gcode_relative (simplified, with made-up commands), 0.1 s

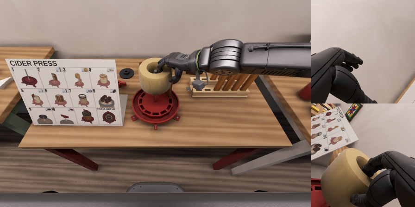R 482 -36 255, 21 29 -93, 55 75 36, 32, tips 12 17 104, 19 62 105, 6 62 105, -9 35 47, -18 35 43. L 451 404 419, 55 -27 -79, -71 34 -62, 81, tips 13 10 103, 18 -89 104, 3 -90 105, -11 -90 102, -24 -88 86. Base. Head 0 54. Camera 126 1 586, 58 0 -82, 0 -100 0

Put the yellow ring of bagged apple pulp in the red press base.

T1 G91 G1 X0.4 Y0.1 Z-17.5 A0.0 B0.0 C0.0 S17.4
T1 M100 (thumb) 1.3 1.1 -0.6
